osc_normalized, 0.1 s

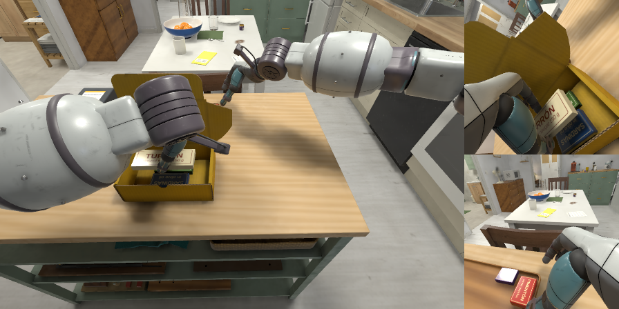R 876 -303 92, 24 52 -82, 91 -42 0, 53, tips 21 8 153, 22 108 154, 9 55 93. L 630 -37 115, 16 40 -90, -92 39 1, 32, tips 22 -22 153, 22 -94 155, 9 -56 78. Base. Camera 217 -33 516, 63 -28 -72, -41 -91 0

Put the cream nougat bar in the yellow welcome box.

[0.000, 0.000, 0.000, 0.000, 0.000, 0.000, 0.10, 0.000, 0.000, 0.000, 0.000, 0.000, 0.000, 0.000, 0.000, 0.000, 0.028, 0.000, -0.057, 0.000, 0.000, 0.000, 0.71, 0.000, 0.000, 0.000, 0.000, 0.000, 0.000, 0.000, 0.000, 0.000, 0.000, 0.000, 0.000]
